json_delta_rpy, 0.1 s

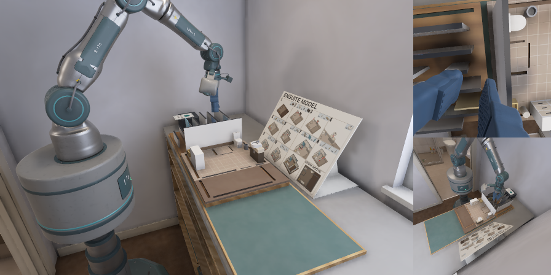R 546 262 211, 0 -1 -100, -18 -98 1, 24. Base. Camera 431 -831 562, 5 91 -41, 99 -9 -7

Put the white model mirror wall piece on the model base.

{"arm": {"position": {"x": 5.4, "y": 18.5, "z": -5.1}, "rotation": {"roll": 0.4, "pitch": -0.2, "yaw": -8.7}}}
